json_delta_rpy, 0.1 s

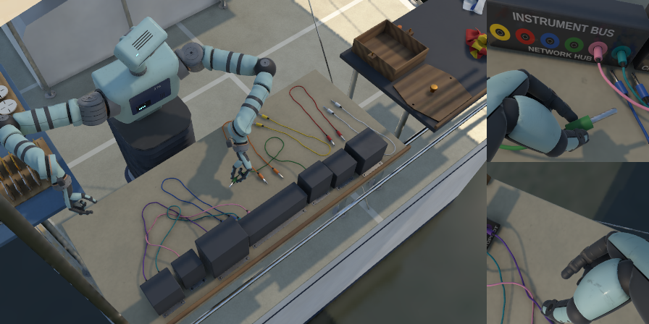R 438 -423 219, 56 66 -50, 18 -68 -71, 18, tips 13 18 105, 13 61 105, 5 37 62. L 582 86 74, 7 -75 -66, -85 -39 35, 3, tips 13 -28 104, 13 -51 104, 6 -37 56. Base. Camera 1367 -400 1628, -45 30 -84, 60 80 -3

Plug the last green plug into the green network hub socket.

{"left": {"position": {"x": 1.7, "y": 0.2, "z": 0.3}, "rotation": {"roll": -1.0, "pitch": 1.8, "yaw": 3.6}, "grip": 0.00}}
